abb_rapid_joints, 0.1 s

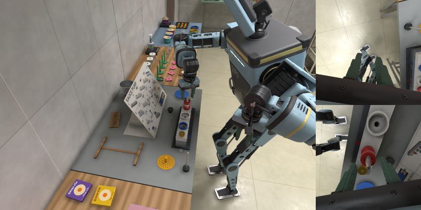R joints 101 21 -88 115 -97 92 -7, 372 -35 169, 1 0 -100, 98 19 1, 50. L joints 141 99 -102 141 103 -107 -90, 254 403 277, 0 0 -100, 72 -70 0, 29. Torso joints 469. Base. Camera 630 904 916, -7 -76 -64, -99 11 -3
T_ROB_R: MoveAbsJ [101.4,20.8,-88.4,114.7,-96.7,92.2,-7.4], vmax, fine, tool0;
T_ROB_R: g_MoveTo 50.2;
T_ROB_L: MoveAbsJ [140.7,99.0,-101.5,140.7,103.2,-106.7,-90.0], vmax, fine, tool0;
T_ROB_L: g_MoveTo 28.9;
Set_torso [468.8];
Set_base [0.0,0.0,0.0];

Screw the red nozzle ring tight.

T_ROB_R: MoveAbsJ [100.8,20.8,-88.8,114.4,-97.2,91.8,-7.6], vmax, fine, tool0;
